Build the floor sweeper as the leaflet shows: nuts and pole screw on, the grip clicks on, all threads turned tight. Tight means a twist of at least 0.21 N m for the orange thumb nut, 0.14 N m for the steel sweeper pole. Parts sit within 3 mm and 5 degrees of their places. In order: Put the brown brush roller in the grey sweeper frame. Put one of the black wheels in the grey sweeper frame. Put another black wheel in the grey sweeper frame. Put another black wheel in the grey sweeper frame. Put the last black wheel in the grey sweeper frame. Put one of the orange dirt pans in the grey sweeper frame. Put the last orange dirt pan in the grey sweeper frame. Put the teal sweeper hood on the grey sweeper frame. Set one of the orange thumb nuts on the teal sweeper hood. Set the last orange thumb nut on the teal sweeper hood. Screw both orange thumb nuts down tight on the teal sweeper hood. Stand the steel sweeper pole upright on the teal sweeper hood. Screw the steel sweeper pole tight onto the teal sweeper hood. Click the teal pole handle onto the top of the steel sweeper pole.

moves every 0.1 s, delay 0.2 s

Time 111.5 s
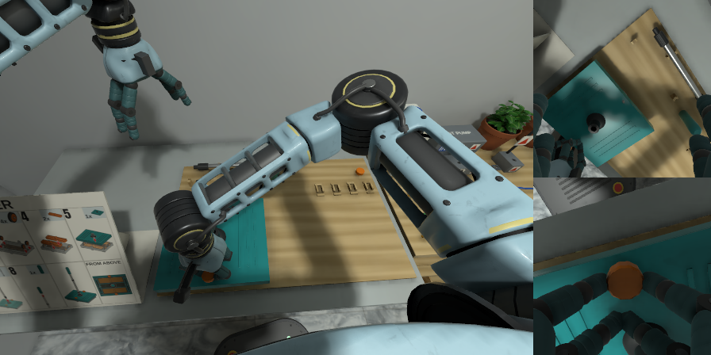C552 R471631285500600500402500520021t518484629i519521631m481505630r481495630e537552314 L444572345500600500557500582112t519566631i519434631m481434631r481566631e413535277

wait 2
Rt500517493i500469484
R501500500
R502500500
hold
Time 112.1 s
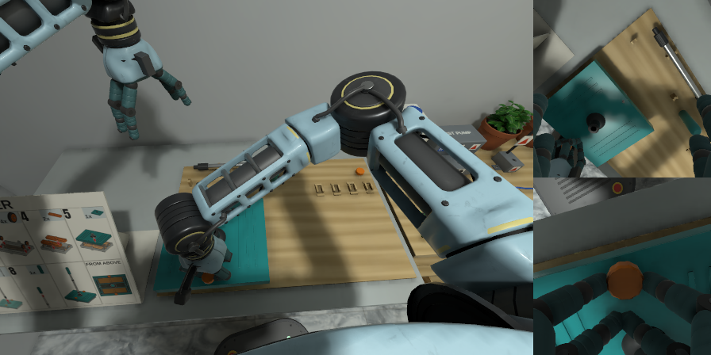C552 R471632285500600500402500519021t518484629i519521631m481505630r481495630e537552314 L444572345500600500557500582112t519566631i519434631m481434631r481566631e413535277

hold
hold
hold
R501502499
R501504499499500499500
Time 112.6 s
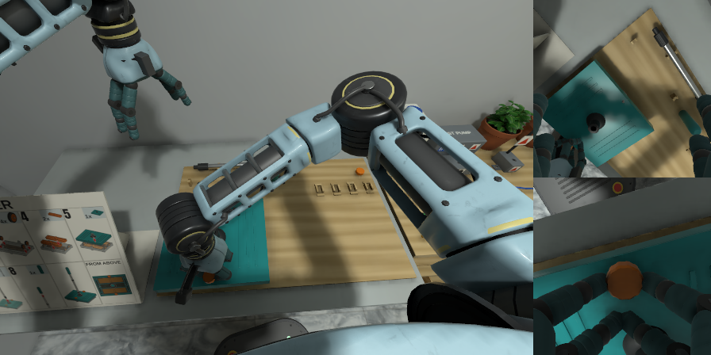C552 R471632285500600500402500519021t518483630i519521630m481505630r481495630e537552314 L444572345500600500557500582112t519566631i519434631m481434631r481566631e413535277

R501506499
R501507499
R501507499
R501506499
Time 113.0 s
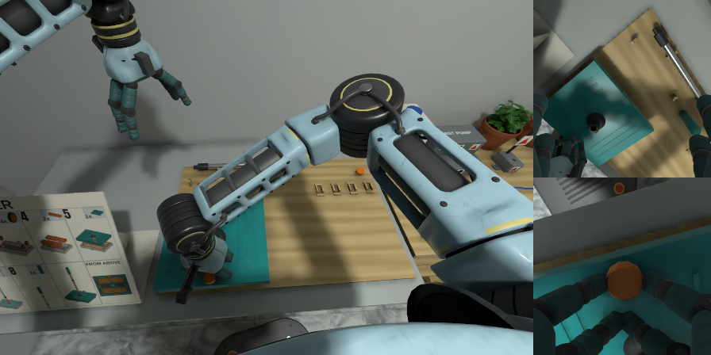C552 R471633285501600500402501519021t518483630i519521630m481505630r481495630e537553314 L444572345500600500557500582112t519566631i519434631m481434631r481566631e413535277

hold
hold
hold
hold
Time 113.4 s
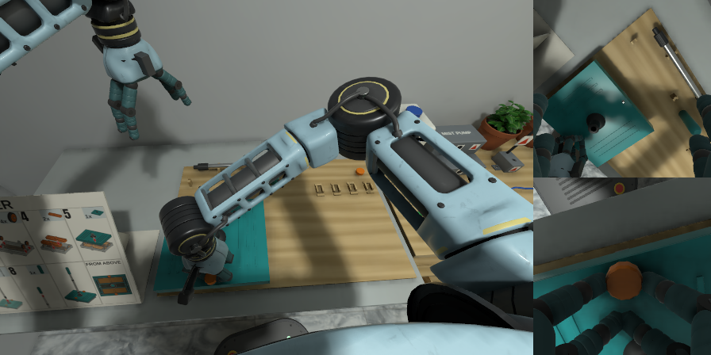C552 R471635285501600499402501519021t518483630i519520630m481505630r481495630e537554314 L444572345500600500557500582112t519566631i519434631m481434631r481566631e413535277

hold
hold
hold
hold
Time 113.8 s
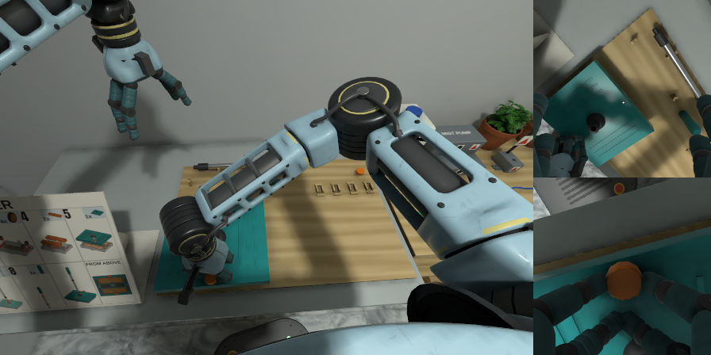C552 R471635285500600499402501519021t518483630i519520630m481505630r481495630e537554314 L444572345500600500557500582112t519566631i519434631m481434631r481566631e413535277

hold
hold
R501499499t500511496i500480492m500481489r500519489
Rt500502499i500497499m500497498r500503498
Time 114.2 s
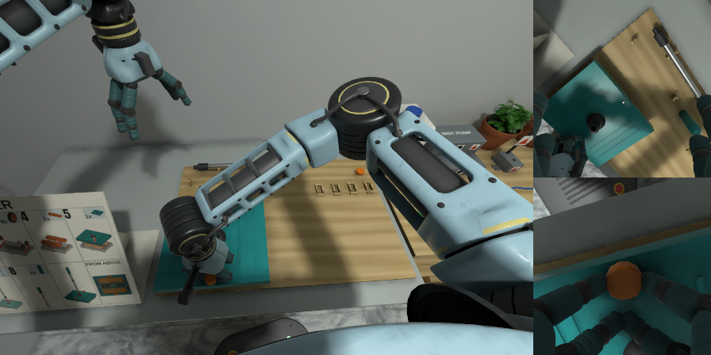C552 R471635285500600499402501519021t518483630i519520630m481505630r481495630e537554314 L444572345500600500557500582112t519566631i519434631m481434631r481566631e413535277

R501498499t500498500i500502500m500502500r500498500
R501497499t500496500i500504500m500504500r500496500
R500492499t500492500i500507500m500511500r500489500
R501487500500502500500t500483501i500517500m500523500r500477500
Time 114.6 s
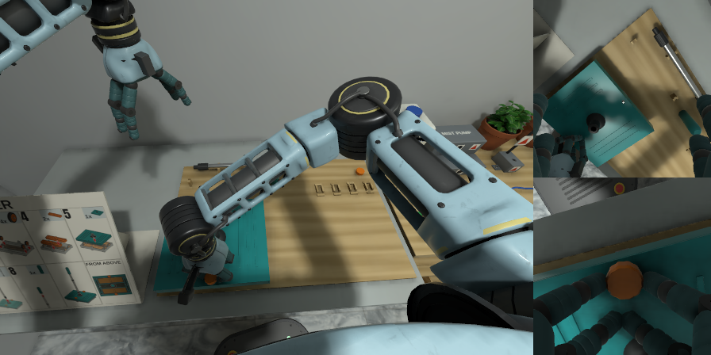C552 R471635285501600499402501519024t518482630i519522630m481506631r481493631e537554314 L444572345500600500557500582112t519566631i519434631m481434631r481566631e413535277

R504479502500513500500t500489501i500512500m500522500
R510474506500526500500t500495501i500505501r500484500
R521476516500542500500i500497500
R532482525500554500500
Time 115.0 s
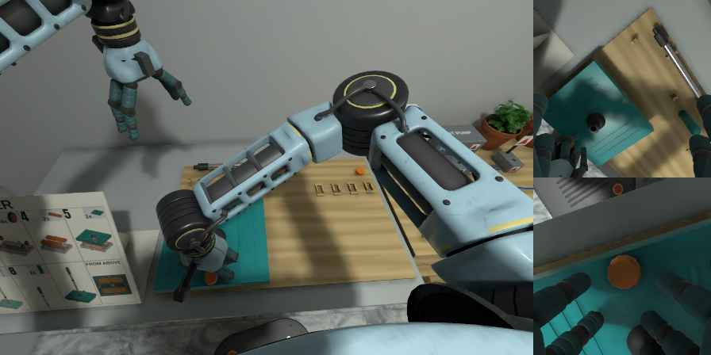C552 R471631285501600499403501523050t518468631i519534631m481524631r481476631e538552315 L444572345500600500557500582112t519566631i519434631m481434631r481566631e413535277

R543490534500561500500i500497500
R549496538500564499500
R552502540500565499500
R552505540500565499500e558498495
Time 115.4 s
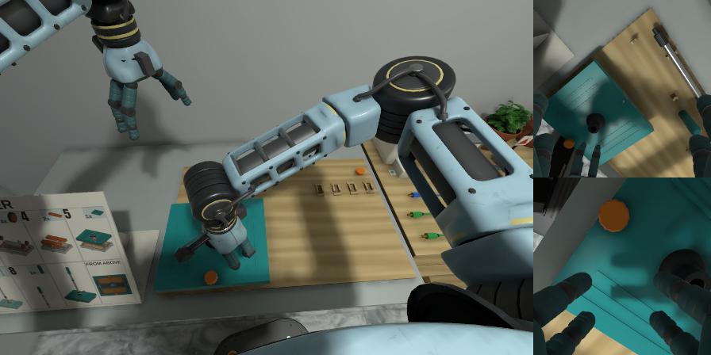C552 R481625293500600499431500573047t518469631i519532631m481531631r481469631e551548317 L444572345500600500557500582112t519566631i519434631m481434631r481566631e413535277

R552507541500565499500
R552507541500564499500
R552508541501564499500
R552508541501564499500
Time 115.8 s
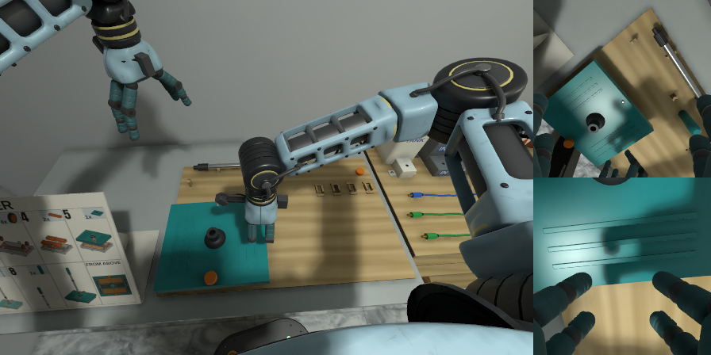C552 R500626309499600499512501599046t518469631i519531631m481531631r481469631e571548315 L444573345500600500557500582112t519566631i519434631m481434631r481566631e413535277

R552508541500565499500
R552508541500565499500e536503481
R552508541500565499500
R551507541500564499500
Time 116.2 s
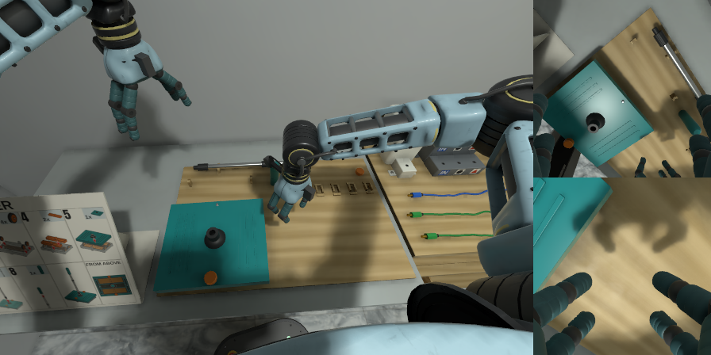C552 R518629324499600499578501563046t518469631i519531631m481531631r481469631e588550309 L444573345500600500557500582112t519566631i519434631m481434631r481566631e412535277

R551507541500564499500
R551508541501564499500
R552508541501564499500e512504490
R552507542501564499500e507502494
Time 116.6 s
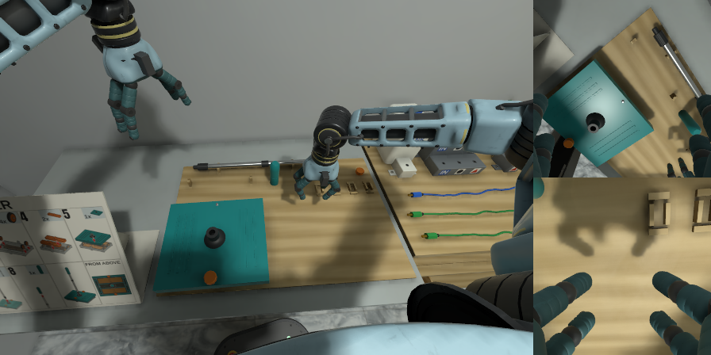C552 R536632338499600499600501491046t518469631i519531631m481531631r481469631e599551303 L444572345500600500557500582112t519566631i519434631m481434631r481566631e412535277

R551507542500565499500
R551507542500565499500
R549508540500565499500
R546509538501564499500
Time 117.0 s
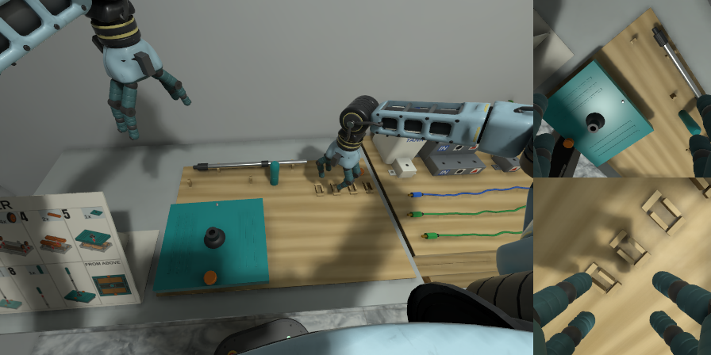C552 R552634351499600499572500430046t518469631i519531631m481531631r481469631e603553299 L444572345500600500557500582112t519566631i519434631m481434631r481566631e412535277

R542509535501564499500
R537510531501562499500
R530514525501549499500
R522516519501532499500e484507512
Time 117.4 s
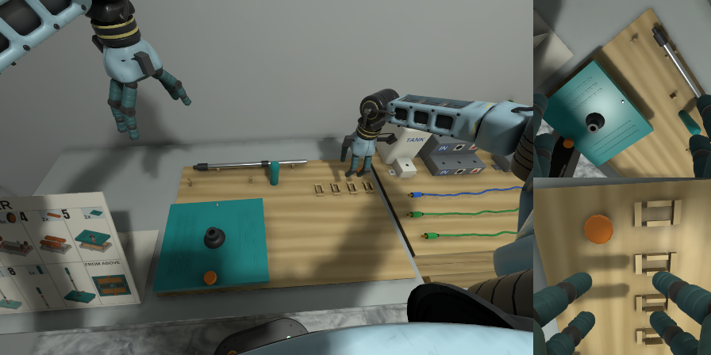C552 R570638366499600499493499400046t518469631i519531631m481531631r481469631e602555300 L444572345500600500557500582112t519566631i519434631m481434631r481566631e412535277

R513513511501516499500
hold
hold
hold
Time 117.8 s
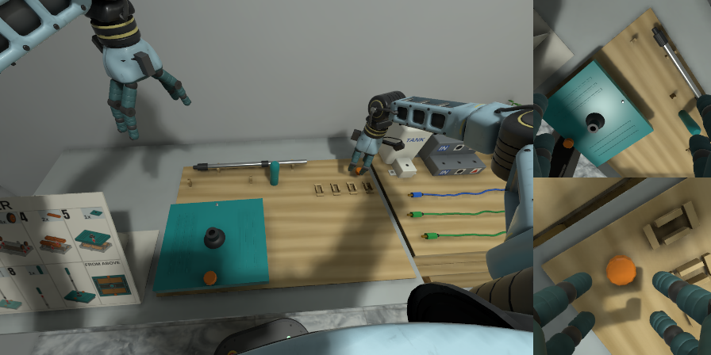C552 R578643372500600500456499410046t518469631i519531631m481531631r481469631e598558303 L444572345500600500557500582112t519566631i519434631m481434631r481566631e412535277

R499499499500500500500
hold
hold
hold
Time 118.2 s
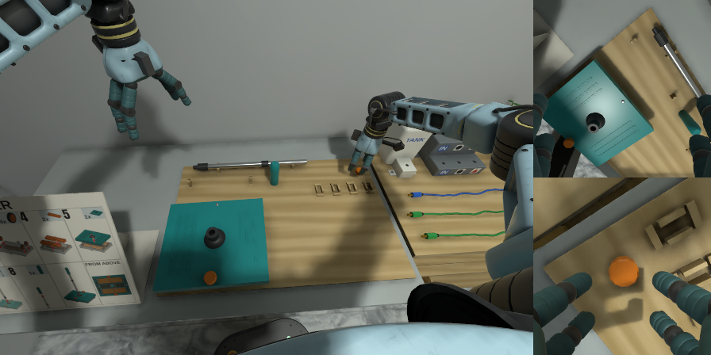C552 R578643372500600500456500410046t518469631i519531631m481531631r481469631e597558304 L444572345500600500557500582112t519566631i519434631m481434631r481566631e412535277

hold
hold
hold
hold
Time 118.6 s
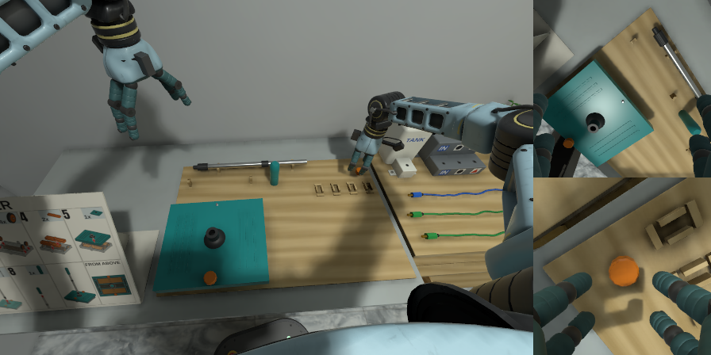C552 R578643372500600500456500410046t518469631i519531631m481531631r481469631e597558304 L444572345500600500557500582112t519566631i519434631m481434631r481566631e412535277

hold
hold
hold
hold
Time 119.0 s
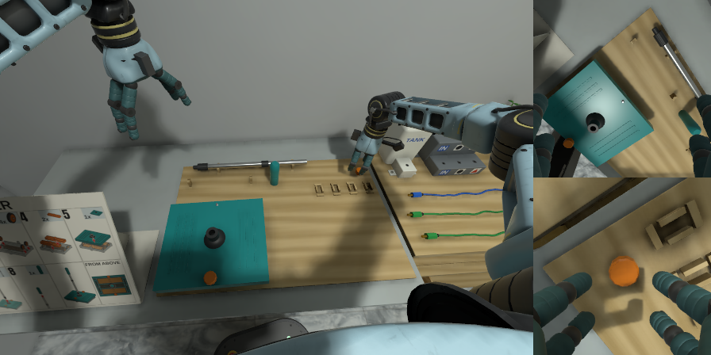C552 R578643372500600500456500410046t518469631i519531631m481531631r481469631e597558304 L444572345500600500557500582112t519566631i519434631m481434631r481566631e412535277

hold
hold
hold
hold
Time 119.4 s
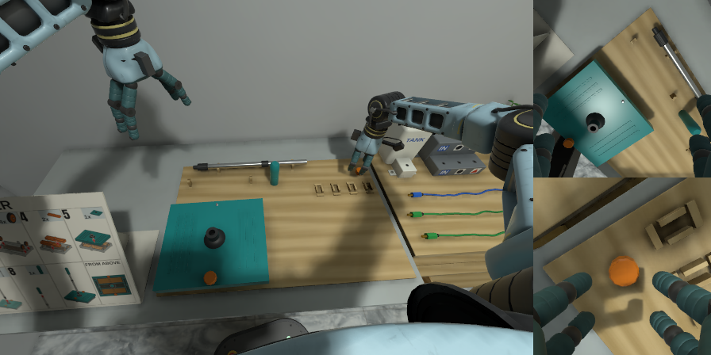C552 R578643372500600500456500410046t518469631i519531631m481531631r481469631e597558304 L444572345500600500557500582112t519566631i519434631m481434631r481566631e412535277

hold
hold
R498505498t500504500i500497500m500497500r500503500
R498511498t500505500i500495500m500495500r500505500
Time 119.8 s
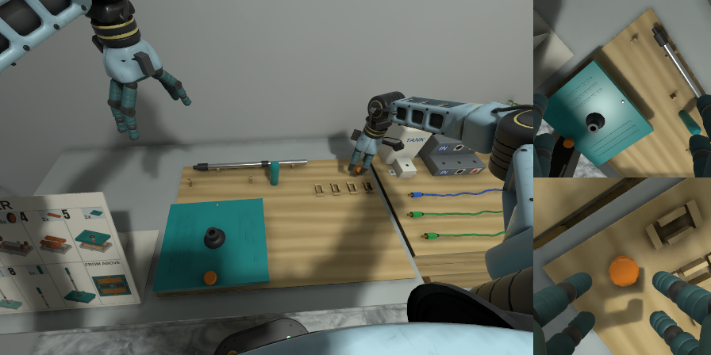C552 R578643372500600500456500410046t518469631i519531631m481531631r481469631e597558304 L444572345500600500557500582112t519566631i519434631m481434631r481566631e412535277

R498514498t500505500
R498513499t500505500i500495500m500495500r500505500
R499511499t500505500i500495500m500495500r500505500
R499508499t500505500i500495500m500495500r500505500
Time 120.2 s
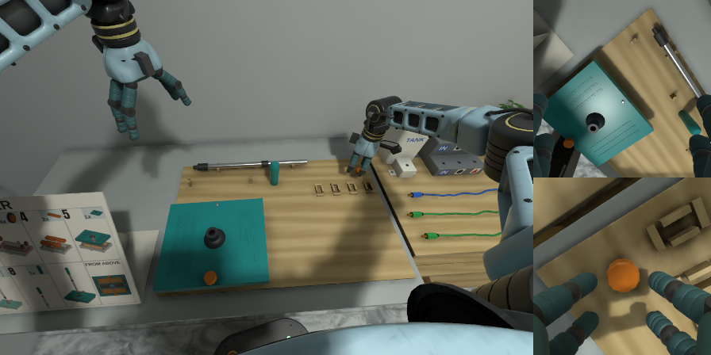C552 R578647372500600500456500410039t518473631i519528631m481528631r481472631e596559304 L444572345500600500557500582112t519566631i519434631m481434631r481566631e412535277

Rt500505500i500495500m500495500r500505500
Rt500505500i500495500m500495500r500505500
Rt500505500i500495500m500495500r500505500
Rt501500500i500501500m500496500r500505500
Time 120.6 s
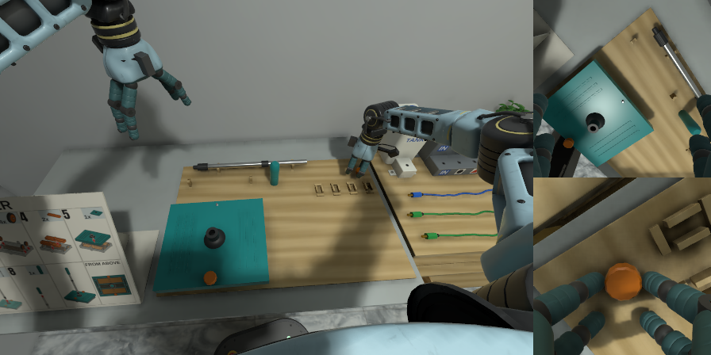C552 R578650372500600500456500410028t518479631i519523631m481523631r481477631e595561305 L444572345500600500557500582112t519566631i519434631m481434631r481566631e412535277

Rm500496500r500505500
Rm500496500r500505500
Ri500499500m500496500r500505500
Ri500499500m500496500r500505500
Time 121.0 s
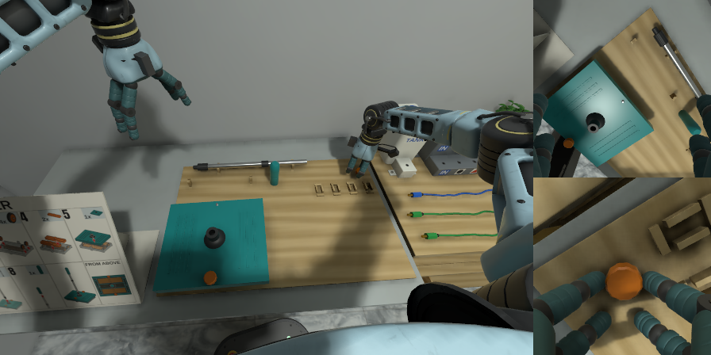C552 R578650372500600500456500410027t519480631i519523631m481517631r481484631e595561305 L444572345500600500557500582112t519566631i519434631m481434631r481566631e412535277

Rm500496500r500505500
Rm500496500r500505500
Rm500496500r500505500
Rm500496500r500505500
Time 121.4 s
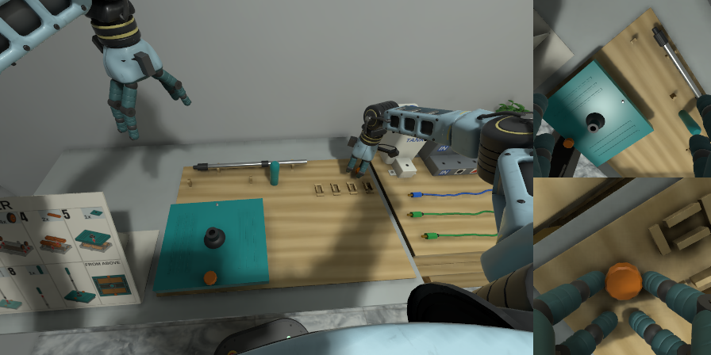C552 R578650372500600500456500410026t519480631i519523631m481513631r481489631e595561305 L444572345500600500557500582112t519566631i519434631m481434631r481566631e412535277

Rm500496500r500505500
Rm500496500
Rt499506498i500492498m500494497r500506497
Rt499514495i500479493m500483491r500517490
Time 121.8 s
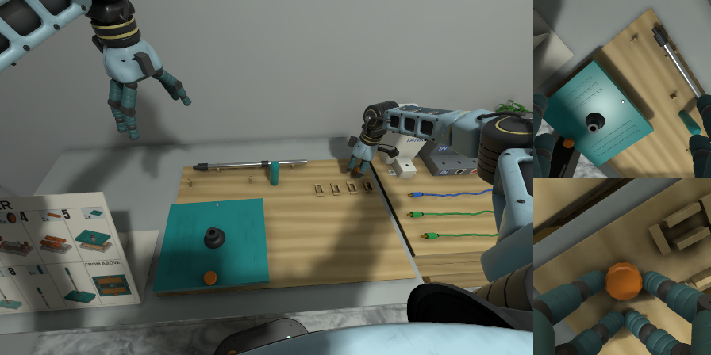C552 R578650372500600500456500410026t519480631i519523631m481509631r481494631e595561305 L444572345500600500557500582112t519566631i519434631m481434631r481566631e412535277

R498498498t500521491i500469486m500473483r500527482
Rt500521491i500468485m500472482r500528481
Ri500468484
hold
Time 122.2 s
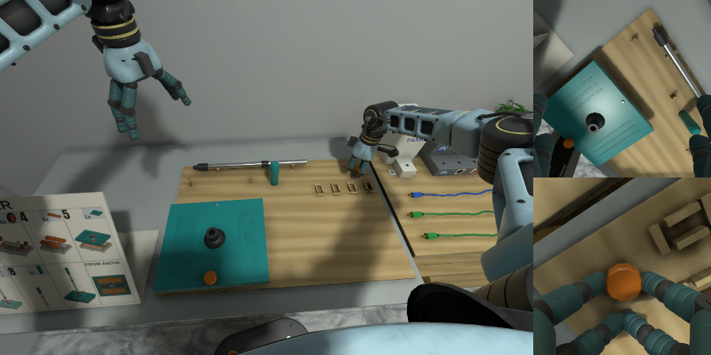C552 R577650372500600500456500410021t519483630i519520631m481506630r481496630e595561305 L444572345500600500557500582112t519566631i519434631m481434631r481566631e412535277

hold
R500494498
R499489496500498500500
R490484490501493500500
R478483481501488500500
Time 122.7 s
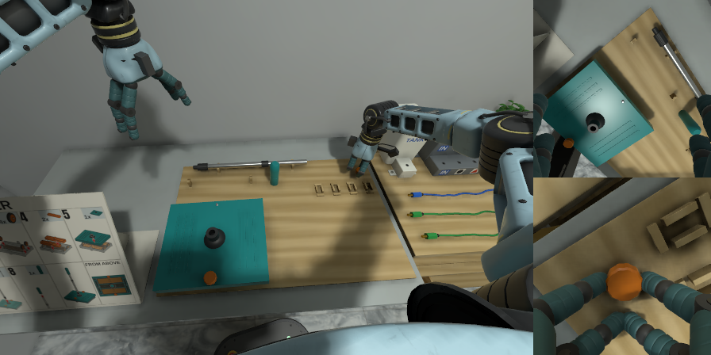C552 R577649372500600500456500410021t518483630i519520631m481506630r481496630e595561305 L444572345500600500557500582112t519566631i519434631m481434631r481566631e412535277

R463484471500485500500
R452485464500484500500
R445486458499483500500
R440487455499483500500
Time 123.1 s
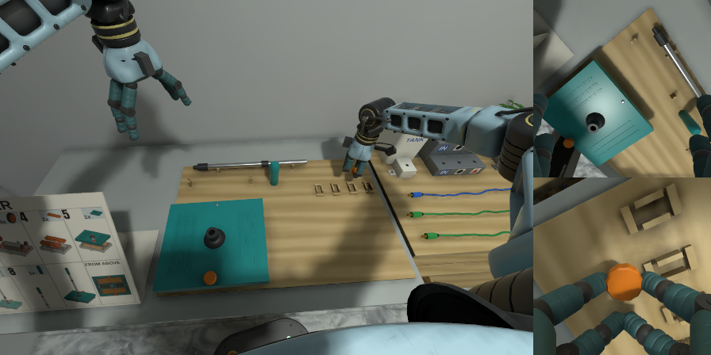C552 R569644365500600501468501405021t518483630i519520631m481506630r481496630e599557302 L444572345500600500557500582112t519566631i519434631m481434631r481566631e412535277

R437487455499483500500e493493506
R435488456500483500500e487493511
R433488459500483500500e478494516
R431489462499483501500e471496520
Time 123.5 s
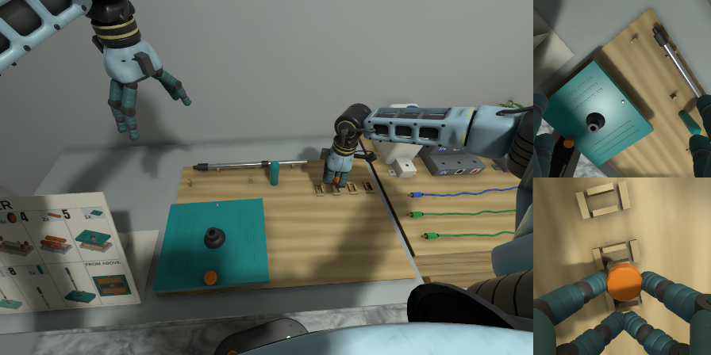C552 R549640351500600501488501401021t518483630i519520631m481506630r481496630e600555301 L444572345500600500557500582112t519566631i519434631m481434631r481566631e412535277

R428488466499483501500e463495523
R427488470499483501500e453497525
R426488474499483500500e447496524
R425489477499483500500
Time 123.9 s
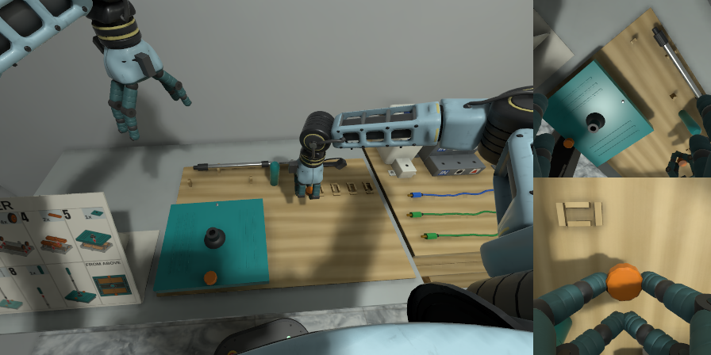C552 R525636339500600501508501400021t518483630i519520631m481506630r481496630e592553307 L444573345500600500557500582112t519566631i519434631m481434631r481566631e412535277

R424488482500483501500
R424489484500483501500
R425489488500483501500
R426490490500483501500
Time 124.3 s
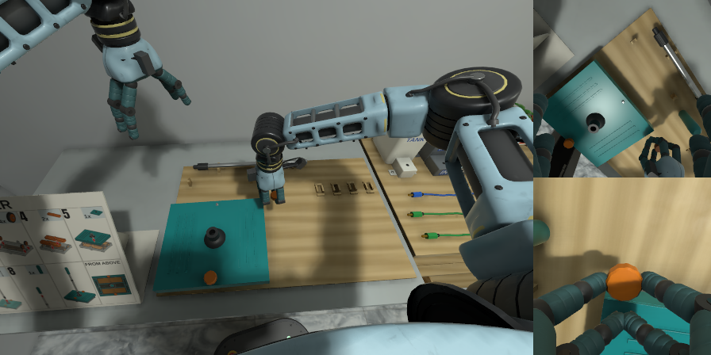C552 R500632332501600500528500404021t518483630i519520631m481506630r481496630e573551315 L444572345500600500557500582112t519566631i519434631m481434631r481566631e413535277

R432493492500483501500i499468483
R439496493500484501500i499468483
R450503494501487501500i499468483
R462509495501491501500t500519492i499468484
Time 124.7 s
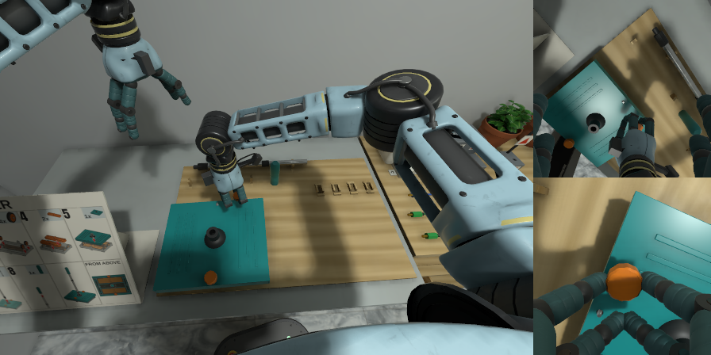C552 R478629329501600500545499411021t518483630i519520631m481506630r481496630e550553317 L444572345500600500557500582112t519566631i519434631m481434631r481566631e413535277

R478509497i499468484
Ri498468484
Ri498468484
R501500500i498468484
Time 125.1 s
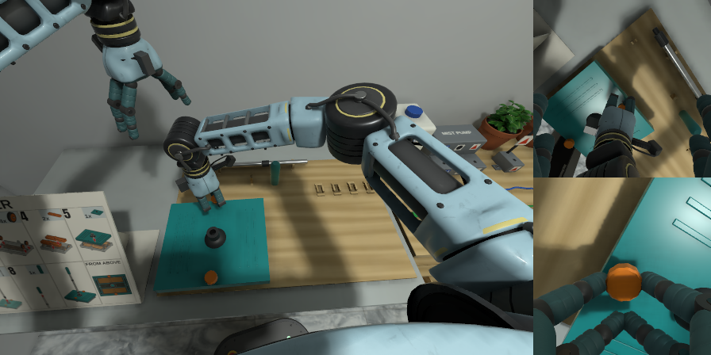C552 R463631327501600500556499417021t518483630i519520631m481506630r481496630e536556314 L445572345500600500557500582112t519566631i519434631m481434631r481566631e413535277

Ri498468484
Ri498468484
Ri498468484
Ri498468484
R502500500i498468484
Ri498468483
R502500500i498468483
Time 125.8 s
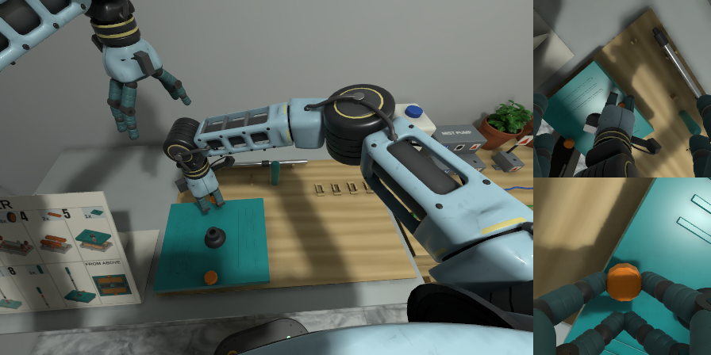C552 R462632328500600500556500417021t518483630i519520631m481506630r481496630e535556314 L444572345500600500557500582112t519566631i519434631m481434631r481566631e413535277

Ri498468483
Ri498468483
Ri498468483
Ri498468483
R501500500i498468483
R500502500499500500500i498468483
R499505501i498468483
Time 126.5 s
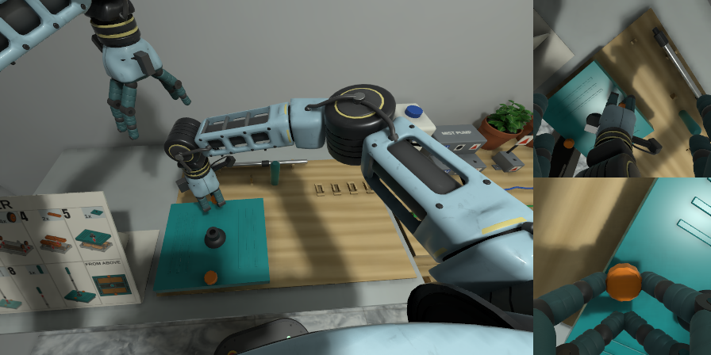C552 R463632328500600500556500417021t518483630i519520631m481506630r481496630e535557314 L444572345500600500557500582112t519566631i519434631m481434631r481566631e413535277

R499506500i498468483
R500507499i498468483
R501506499i498468483
R501504499i497468483
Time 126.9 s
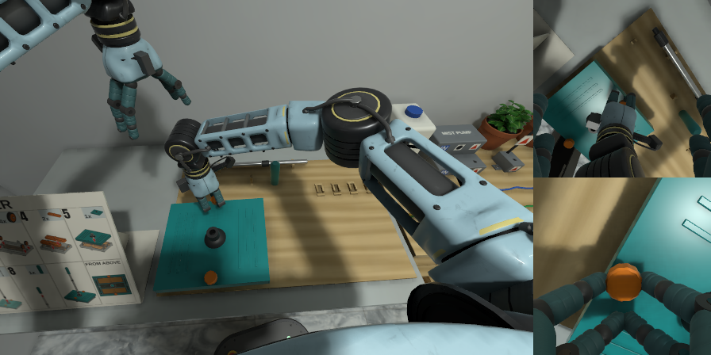C552 R462634329500600499556499417021t518483630i519520631m481506630r481496630e535558313 L444572345500600500557500582112t519566631i519434631m481434631r481566631e413535277

R501502499i497468483
Ri497468483
Ri497468483
Ri497468484
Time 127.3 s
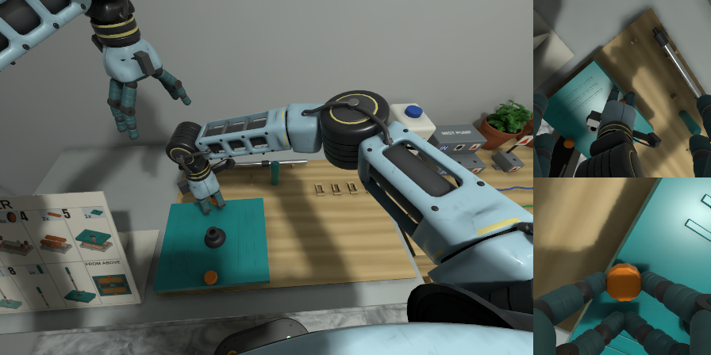C552 R462635329500600499556499417021t518483630i519520631m481506630r481496630e534559313 L444572345500600500557500582112t519566631i519434631m481434631r481566631e413535277

Ri497468484
Rt500511496i498481493m500484492r500516491
R501499499t500501499i500498499m500498499r500502499
R501498499t500498500i500502500m500502500r500498500
Rt500496500i500504500m500504500r500496500
R501495499t500491500i500509500m500513500r500487500
R501490499t500487500i500513500m500518500r500479500
R504484501t500493500i500508500
R510477505t500499500i500501500m500510500r500487500
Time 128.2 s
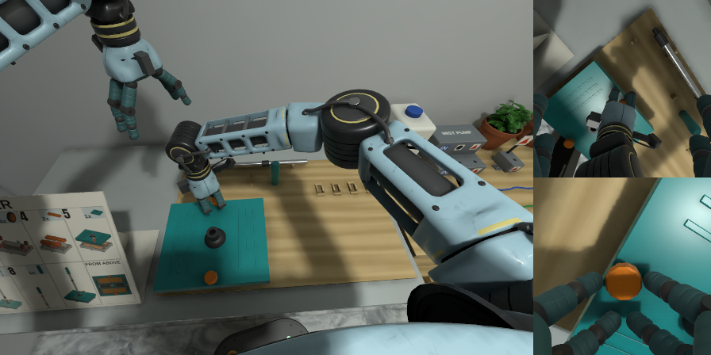C552 R462634328500600499556499417034t519476630i519526631m481514631r481489631e534558313 L445572345500600500557500582112t519566631i519434631m481434631r481566631e413535277

R522474512i500496500m500505500
R536474521
R547477527
R553480531500500500500e545486506
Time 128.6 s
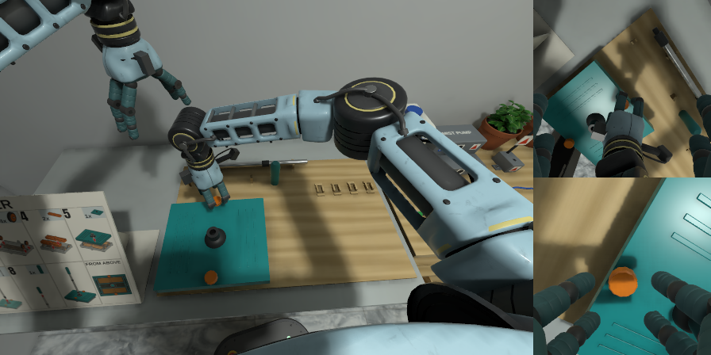C552 R467627331500600500556500417042t519472631i519530631m481527631r481473631e538555315 L445572345500600500557500582112t519566631i519434631m481434631r481566631e413535277

R553487530e543489503
R546498526
R535505519
R519505510
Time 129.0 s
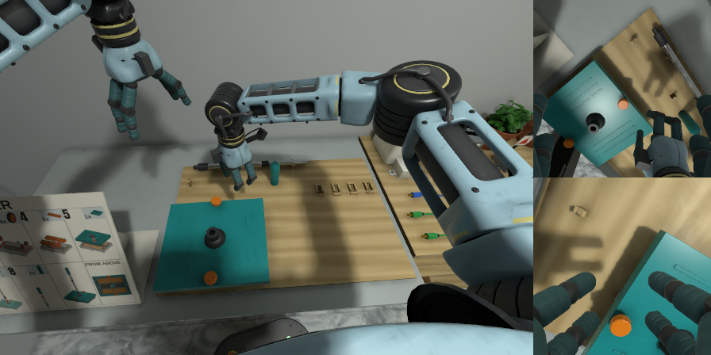C552 R484621342499600500556500417040t519472631i519528631m481527631r481472631e553550317 L444572345500600500557500582112t519566631i519434631m481434631r481566631e413535277

hold
hold
R500500499501500500500
hold
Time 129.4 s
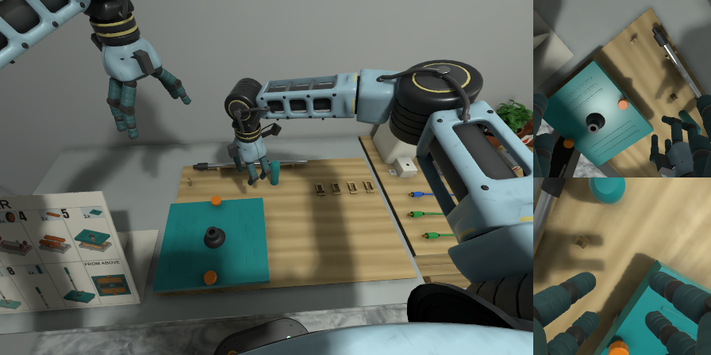C552 R490622345500600499556500417040t519472631i519528631m481527631r481472631e560550317 L444572345500600500557500582112t519566631i519434631m481434631r481566631e413535277

hold
R501499499e498500500 Le501499501
R501495499e498497500 L500495499e501495501
R500487499e498489500 L500488498e501488501
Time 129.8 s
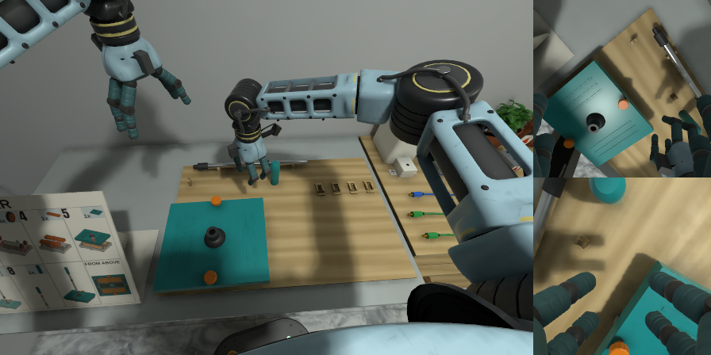C552 R490622346500600500556500417040t519472631i519528631m481527631r481472631e560550317 L444572345500600500557500582112t519566631i519434631m481434631r481566631e413535277

R500478499e498481500 L500478498e502481501
R500471498e498475500 L500471498e504475502
R500470498e499474500 L501469498e504474502
R501471499e498475500 L501471498e504474502
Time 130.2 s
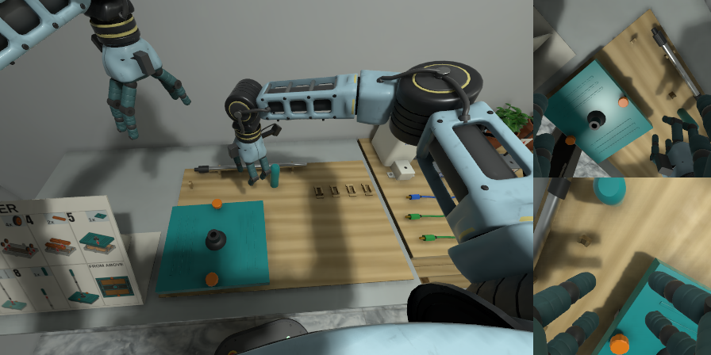C552 R491622346500600500556500417040t519472631i519528631m481527631r481472631e560550317 L444572344500600500557500582112t519566631i519434631m481434631r481566631e413535277

R501475499e498477500 L500475499e502476502
R500479499e497478500 L500480499e501478501
R500487499e497485500 L500488499e500485501
hold
